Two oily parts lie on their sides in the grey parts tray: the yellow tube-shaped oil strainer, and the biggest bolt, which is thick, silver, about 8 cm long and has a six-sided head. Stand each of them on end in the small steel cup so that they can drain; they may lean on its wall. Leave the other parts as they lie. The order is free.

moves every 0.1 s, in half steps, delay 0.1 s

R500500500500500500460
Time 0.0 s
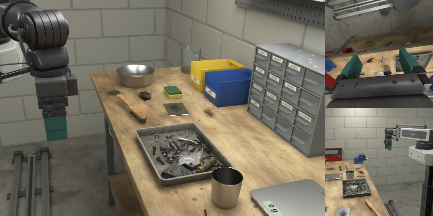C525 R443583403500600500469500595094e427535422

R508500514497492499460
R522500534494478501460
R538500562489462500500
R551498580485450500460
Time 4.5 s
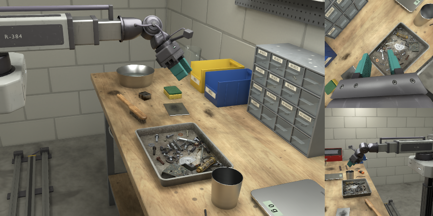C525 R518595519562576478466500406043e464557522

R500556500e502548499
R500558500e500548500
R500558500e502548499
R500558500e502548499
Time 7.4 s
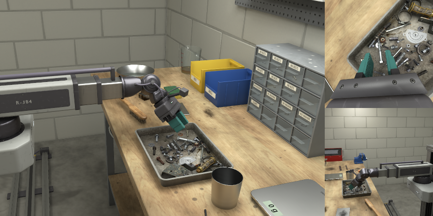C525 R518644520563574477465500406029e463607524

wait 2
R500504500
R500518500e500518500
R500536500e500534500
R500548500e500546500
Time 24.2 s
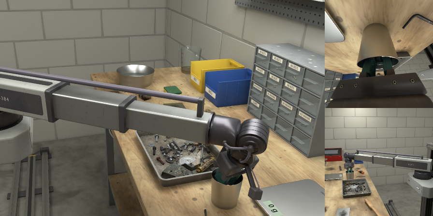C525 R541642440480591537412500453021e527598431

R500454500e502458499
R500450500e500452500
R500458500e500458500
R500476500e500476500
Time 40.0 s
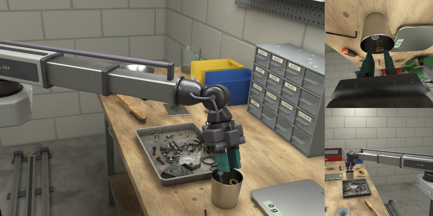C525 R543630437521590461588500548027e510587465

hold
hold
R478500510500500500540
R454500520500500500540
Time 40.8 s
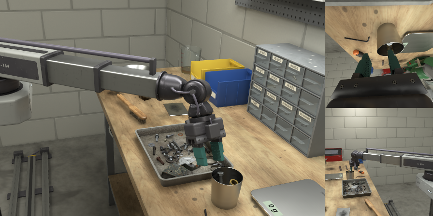C525 R529629443521590461588500548048e497586470

R420500536500500500540
R440500527501500502533
R465500515
hold
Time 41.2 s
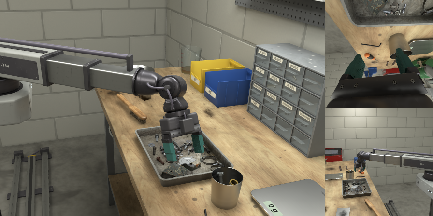C525 R514629449521590461588500548084e481586477

hold
hold
hold
hold
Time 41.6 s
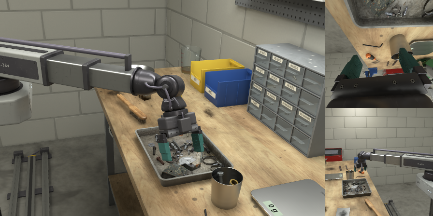C525 R513629450521590461588500548094e480585478

hold
hold
hold
hold
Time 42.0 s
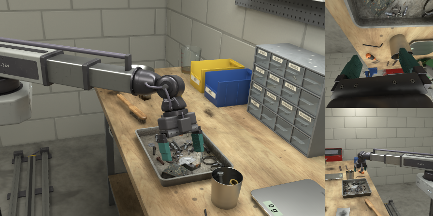C525 R513629450521590461588500548094e480585478

done
